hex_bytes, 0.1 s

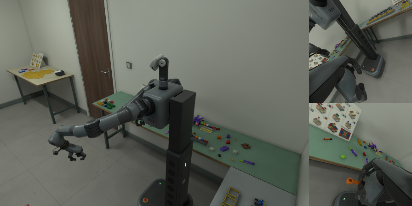R -127 988 1449, 0 100 1, 90 0 43, 0, tips 18 33 107, 24 50 109, 6 45 63, -14 43 56. L -534 965 995, 2 100 0, -96 2 -28, 13, tips 17 -26 108, 26 -67 109, 6 -44 74, -13 -40 67. Base. Camera 1889, 0 46 89, 100 0 0

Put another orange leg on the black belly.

800800800800800800FFF800800800800800800800800800800800800800800800800800800DB2800800800800800800800800800800800800791800800
